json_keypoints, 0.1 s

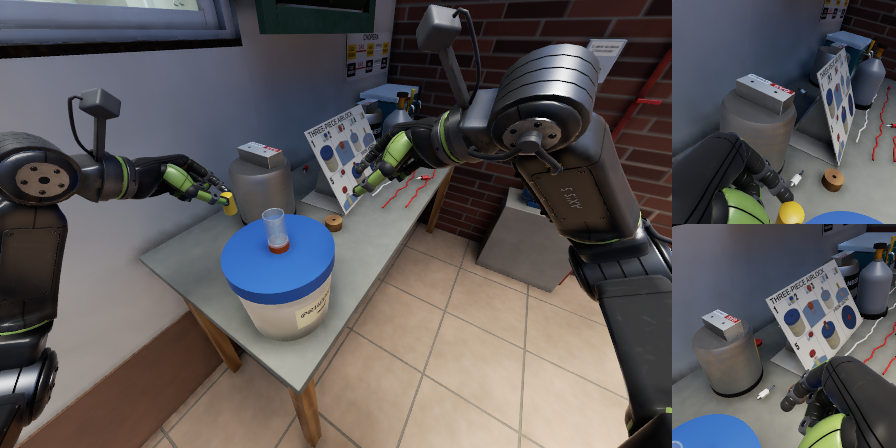R 448 -77 329, 14 67 -73, 98 -21 0, 34, tips 15 13 124, 15 80 125, 7 44 74, -10 40 66, -21 39 60. L 512 167 272, 13 -73 -67, -99 -16 -2, 10, tips 15 -28 124, 15 -61 125, 7 -45 63, -10 -43 56, -22 -41 51. Base. Head -5 38. Camera 108 -7 509, 78 -7 -62, -9 -100 0
{"right": {"points": [430.3, -157.6, 416.2, 421.4, -71.8, 328.6, 473.8, -82.9, 328.7], "thumb": [15.1, 13.3, 124.2], "index": [15.4, 79.8, 125.3], "middle": [6.6, 43.9, 74.2], "ring": [-9.7, 40.1, 65.8], "little": [-21.3, 38.8, 59.6]}, "left": {"points": [496.4, 253.9, 353.2, 497.2, 164.3, 272.0, 526.5, 169.0, 272.6], "thumb": [15.3, -28.3, 124.4], "index": [15.4, -61.1, 125.5], "middle": [6.8, -44.9, 62.8], "ring": [-9.9, -42.6, 56.0], "little": [-21.7, -41.4, 50.9]}, "base": [0.0, 0.0, 0.000], "head": [-0.088, 0.669]}

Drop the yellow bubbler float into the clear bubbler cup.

{"right": {"points": [430.4, -157.8, 416.2, 421.7, -72.0, 328.6, 473.8, -83.1, 328.8], "thumb": [14.8, 12.9, 124.3], "middle": [6.6, 43.2, 73.5], "ring": [-9.8, 40.0, 65.3], "little": [-21.1, 38.8, 59.7]}, "left": {"points": [470.4, 220.3, 384.3, 476.0, 131.6, 303.1, 495.8, 134.9, 303.3], "thumb": [16.2, -40.2, 121.7], "index": [17.5, -50.2, 122.5], "middle": [6.8, -45.2, 63.0], "ring": [-10.0, -43.2, 55.7], "little": [-21.0, -40.7, 51.4]}, "base": [-0.3, 0.0, 0.000]}
